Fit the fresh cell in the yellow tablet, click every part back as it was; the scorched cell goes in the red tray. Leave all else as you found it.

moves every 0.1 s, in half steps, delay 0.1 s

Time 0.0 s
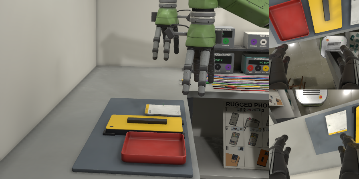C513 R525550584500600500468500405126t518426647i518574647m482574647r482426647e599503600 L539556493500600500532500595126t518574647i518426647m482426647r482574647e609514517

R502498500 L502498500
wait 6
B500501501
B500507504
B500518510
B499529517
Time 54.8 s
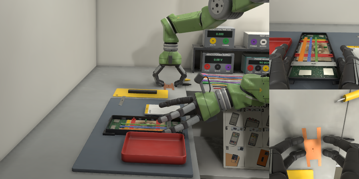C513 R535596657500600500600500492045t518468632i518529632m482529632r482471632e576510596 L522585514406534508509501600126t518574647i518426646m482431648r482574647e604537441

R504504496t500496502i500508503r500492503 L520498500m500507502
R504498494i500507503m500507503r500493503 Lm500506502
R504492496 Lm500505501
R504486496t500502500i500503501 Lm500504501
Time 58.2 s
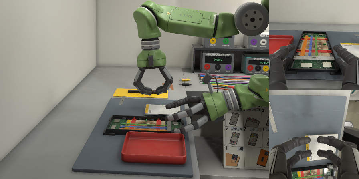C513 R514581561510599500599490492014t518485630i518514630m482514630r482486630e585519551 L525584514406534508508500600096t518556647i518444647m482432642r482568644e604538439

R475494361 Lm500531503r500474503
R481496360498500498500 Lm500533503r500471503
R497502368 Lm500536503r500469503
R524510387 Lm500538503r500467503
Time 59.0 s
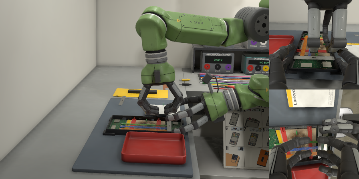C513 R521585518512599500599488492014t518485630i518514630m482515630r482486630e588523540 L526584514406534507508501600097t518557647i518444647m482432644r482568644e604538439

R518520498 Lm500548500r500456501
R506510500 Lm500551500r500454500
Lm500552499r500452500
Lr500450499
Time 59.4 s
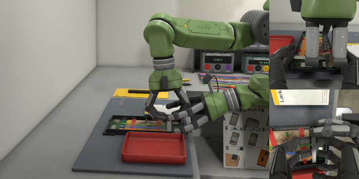C513 R524588518512599499599488492014t518485630i518514630m482515630r482486630e590524541 L526584514406534507508501600097t518557647i518444647m482432644r482567644e604538440

Lm500552499r500449499
Lr500448499
hold
R504500502
Lm500553499
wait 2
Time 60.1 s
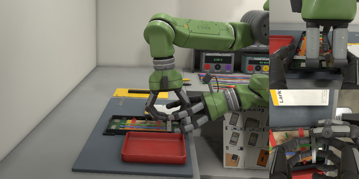C513 R524588518513599499599487492014t518485630i518514630m482515630r482486630e590524541 L526584514406534507508501600097t518557647i518444647m482432644r482567645e604538440

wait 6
R502500500 L504500500
R502506500 L504504500
R504514500 L504510500
R504516500 L502514500
R500514500 L500516500
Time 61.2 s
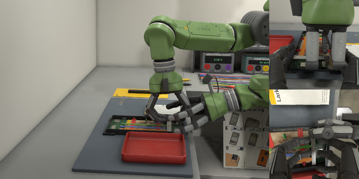C513 R524590518513599499599487492014t518485630i518514630m482515630r482486630e590524541 L526585514406534507508500600097t518557647i518444647m482431644r482566645e603538440

R500510500 L498520500
L498524500
L498522498
L498522498
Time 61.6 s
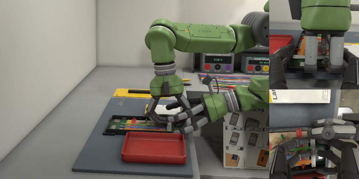C513 R524592517512599499599488492014t518485630i518514630m482515630r482485630e590525541 L526585515406533508508500600097t518557647i518444647m482430644r482565645e603538440

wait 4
R496500504
R494502504
R494502504
hold
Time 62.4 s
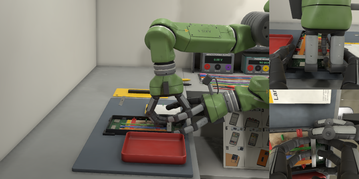C513 R524592518512599499599488492014t518485630i518514630m482515630r482485630e589525541 L526585515406533508508500600097t518557647i518444647m482430644r482565645e603538440

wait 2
Rt500502500i500499500m500499500r500501500
R498502502t500506500i500495500m500496500r500505500
hold
Rt500504500i500495500m500496500r500505500
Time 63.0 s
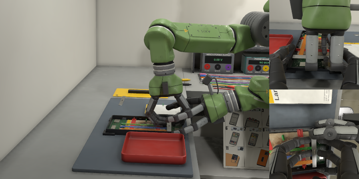C513 R524592518512599499599488492010t518487630i518513630m482513630r482487630e589525541 L526585515406533508508500600097t518557647i518444647m482430644r482565645e603538440

Rt500498500i500499500m500496500r500500501
Rt500500499i500497498m500497499r500502499
R498500502t500503497i500494496m500495496r500506496
R498498502t500505497i500492495m500492495r500509495
R498494502
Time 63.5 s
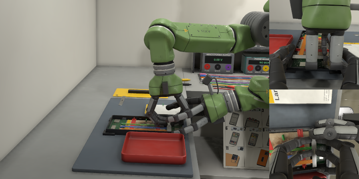C513 R524592518512599499599488492007t518489630i518511631m482511631r482489631e589525541 L526585515406533508508500600097t518557647i518444647m482430644r482565645e603538440

R498490502m500496498
R500486502t500506497i500495498m500495498r500509495 L498520498
R500484502i500497500r500510494
R498484502t500502500i500499501m500498500r500508495e502488500 Le500504504
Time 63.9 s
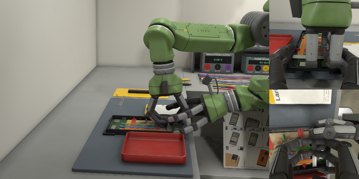C513 R524591518513599499599487492000t518492629i518505627m482506628r482489632e589525541 L526585515406534508508500600097t518557647i518444647m482430644r482565645e603538440

R498492504t500502499i500498500
R498494504t500503498i500497499m500497499r500505497
R498496502t500504498i500496499m500496498r500506497
R498498502t500505498i500495498m500495498r500507496
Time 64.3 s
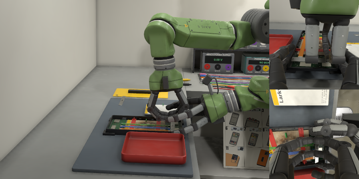C513 R524588518512599499599488492000t518492630i518505628m482506628r482493630e589523541 L526585515406533508508500600097t518557647i518444647m482430644r482565645e603538440

Rt500503499i500497500m500497500r500505498
Rt500501500i500500501m500499501r500502500
Rr500502499 L498502502500500500500
hold
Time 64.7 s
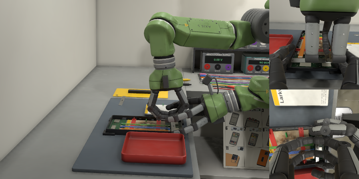C513 R524587518512599499599488492000t518492630i518505629m482506629r482493630e589523541 L526585515406533508508500600097t518557647i518444647m482430644r482565645e603538440

Rm500499499
hold
hold
Ri500499500
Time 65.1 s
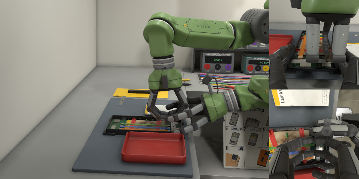C513 R523588518512599499599488492000t518492631i518505629m482506629r482493630e589523541 L526585515406534508508500600097t518557647i518444647m482430644r482565645e604538440

Rt500502499
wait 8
Ri500498500m500498500r500503499
hold
Ri500498499
Ri500498499
Rt500503498m500497499
hold
hold
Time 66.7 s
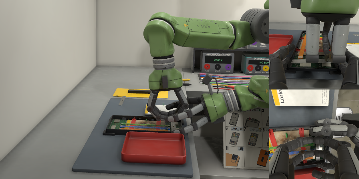C513 R524588518512599499599488492000t518492631i518505629m482506630r482494631e589523541 L526585515406534508508500600097t518557647i518444647m482430644r482565645e603538440

Rm500498499r500503498
Rt500502499
hold
hold
Rt500502498
hold
Ri500499499
hold
Rm500499499
hold
hold
Rr500502498
hold
hold
hold
hold
hold
hold
hold
hold
Rm500498499
Rr500503499
hold
hold
hold
Rt500501499
hold
Ri500499500
hold
Rt500502499
hold
hold
hold
hold
Ri500498500
hold
hold
Rr500502498
hold
hold
hold
hold
hold
hold
hold
hold
hold
hold
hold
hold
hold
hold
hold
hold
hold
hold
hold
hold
Ri500499499
hold
hold
hold
hold
hold
hold
hold
hold
hold
hold
hold
hold
hold
Ri500498500
hold
hold
hold
hold
hold
hold
Rr500503499
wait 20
Rr500502498
hold
hold
Rr500502499
hold
hold
hold
Ri500499499
hold
hold
hold
hold
hold
hold
Rr500503499
hold
R498498500
R484490498500500506500
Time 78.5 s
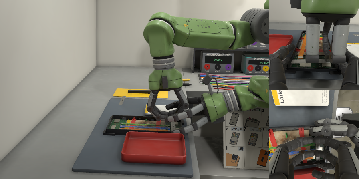C513 R524588518512599499599488492000t518493631i518506629m482507629r482494630e589523541 L526585515406534508508500600097t518557647i518444647m482430644r482565645e603538440

R468482495500500510500
R456478495502500514500
R454478495502500514500i500498500
R462480495502500512500
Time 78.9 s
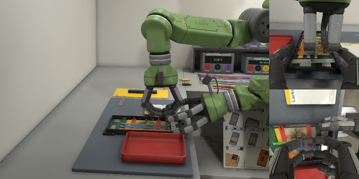C513 R518585517506600499599494492000t518493631i518506629m482507629r482494630e587522540 L525585515406534508508500600097t518557647i518444647m482430644r482565645e603538440

R476486497500500508500
R488494500i500498499
hold
hold
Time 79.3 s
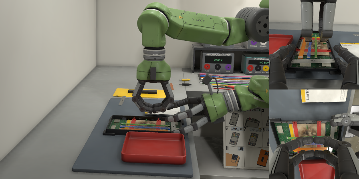C513 R512582516500600500600500492000t518493631i518506630m482507629r482494630e585522539 L526585515406534508508500600097t518557647i518444647m482430644r482565645e603538440

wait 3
R502500500
R504500500
hold
hold
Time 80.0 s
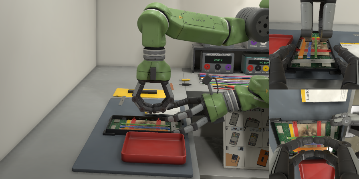C513 R512582516500600500600500492000t518493631i518505630m482507629r482494630e585522539 L525585515406534508508500600097t518557647i518444647m482430644r482565645e603538440

hold
Rr500502499
Rt500496504i500504504m500503504r500497504
Rt500479515i500523516m500522516r500478515
Rt500459518i500547520m500548520r500453519
Rt500446511i500558512m500558512r500442511
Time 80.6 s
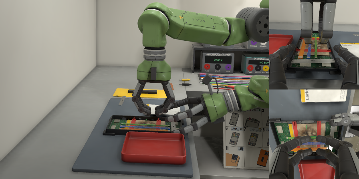C513 R512582516500600500600500492024t518479642i518519641m482519641r482481642e585522539 L525585515406534508508500600097t518557647i518444647m482430644r482565645e603538440

Rt500458501i500542501m500541501
Ri500523496m500523496r500477496
Rt500490497i500511497m500510497r500490497
hold
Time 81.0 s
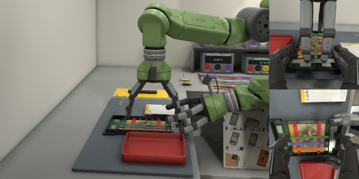C513 R512582516500600500600500492125t518429647i518570648m482571648r482430648e585522539 L525585515406534508508500600097t518557647i518444647m482430644r482565645e603538440

hold
Rt500498500
Rt500500501
Rt500501500
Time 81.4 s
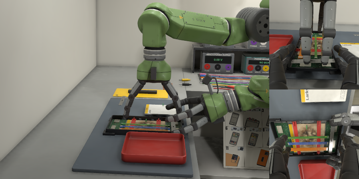C513 R512582516500600500600500492126t518425646i518574647m482574647r482426647e585522539 L525585515406534508508500600097t518557647i518444647m482430644r482565645e603538440

Rt500501500
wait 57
R502500500t500503500i500497500m500498500r500502500
R504500500t500509500i500491500m500492500r500508500
R506498500t500512500i500488500m500488500r500511500
R506498502t500510500i500489500m500489500r500511500
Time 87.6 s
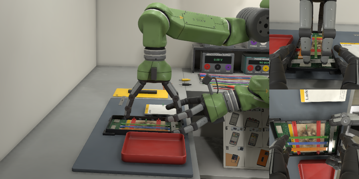C513 R512582516500600500600500492124t518430647i518570647m482570647r482430647e586522539 L525585515406534508508500600097t518557647i518444647m482430644r482565645e603538440

R506500502500500498500t500507500i500489500m500490500r500510500
R506500500t500505500i500489500m500489500r500510500
R506500500t500505500i500489500m500489500r500510500
R508500500t500506500i500489500m500490500r500510500
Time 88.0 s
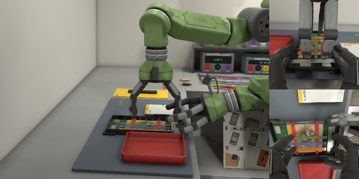C513 R514582516501600500600499492097t518442647i518555647m482556647r482444647e586522540 L525585515406534508508500600097t518557647i518444647m482430644r482565645e603538440

R508500500500500498500t500507500i500489500m500489500r500511500
R508500500t500508500i500489500m500489500r500511500
R508502502t500508500i500488500m500489500r500511500
R508502502502500498500t500509500i500488500m500488500r500512500
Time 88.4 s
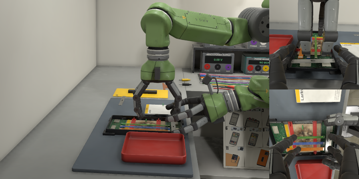C513 R515582516502600500600498492075t518451647i518542647m482542647r482457647e587522540 L525585515406534508508500600097t518557647i518444647m482430644r482565645e603538440

R506500502t500509500i500488500m500488500r500512500
R506500500t500509500i500487500m500487500r500513500
R508500500500500498500t500512500i500487500m500487500r500513500
R508500502t500512499i500487499m500487499r500513499
